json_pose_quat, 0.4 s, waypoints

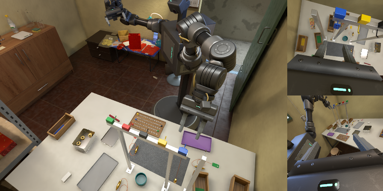R 470 -142 476, -11 97 -23, 99 8 -13, 110. L 349 784 423, 37 36 -86, 72 -70 2, 50. Base. Camera 561 1056 945, -14 -68 -72, -97 25 -5
{"right": {"position": [0.470, -0.142, 0.476], "rotation": [0.490, -0.560, -0.548, -0.382], "gripper": 0.110}, "left": {"position": [0.349, 0.784, 0.423], "rotation": [0.094, -0.886, -0.379, -0.251], "gripper": 0.050}, "base": [0.000, 0.000, 0.000]}

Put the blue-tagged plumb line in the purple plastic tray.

{"left": {"position": [0.354, 0.803, 0.424], "rotation": [0.106, -0.879, -0.400, -0.237]}}
